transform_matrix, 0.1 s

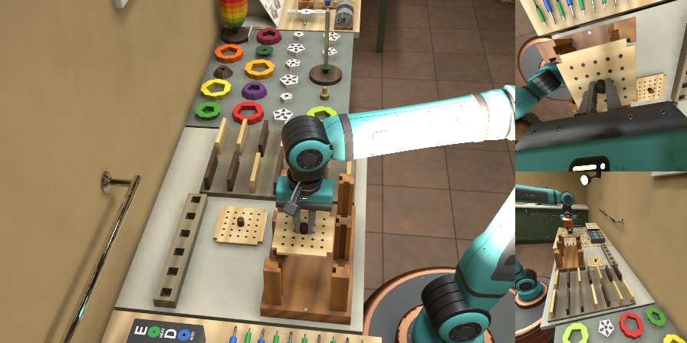R 438 -65 996, 1 0 -100, 91 -40 1, 16. Camera 723 760 1928, -17 -73 -66, -96 27 -5
matrix: 0.405 0.914 0.008 0.438 0.915 -0.405 -0.004 -0.065 -0.001 0.009 -1.000 0.996; gripper: 0.016

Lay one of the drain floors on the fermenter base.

matrix: 0.404 0.915 0.003 0.427 0.915 -0.404 -0.003 -0.062 -0.001 0.004 -1.000 0.986; gripper: 0.000
